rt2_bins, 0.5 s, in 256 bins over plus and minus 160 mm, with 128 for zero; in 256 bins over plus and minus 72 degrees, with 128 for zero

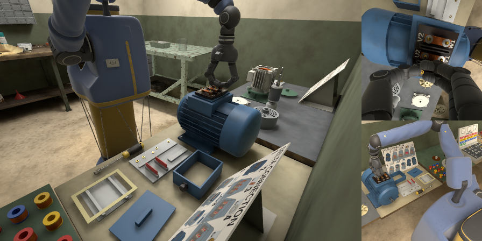R 692 210 266, 0 0 -100, -97 -26 0, 0, tips 0 -12 159, 15 5 158, -15 12 161. Camera 1154 -418 534, -65 57 -51, 65 76 2

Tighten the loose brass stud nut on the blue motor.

0 123 130 128 128 128 31 255 128 128 128 128 128 128 128 126 127
